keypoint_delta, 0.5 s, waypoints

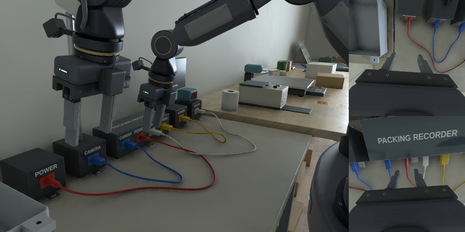R -56 243 725, -18 98 11, 53 0 85, 38. L -133 155 426, -17 98 11, 53 0 85, 60. Base. Camera 322, 1 29 96, 100 -2 0

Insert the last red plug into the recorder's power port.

R552417466493501483516500519 L500500501498501499500501498 B500500500
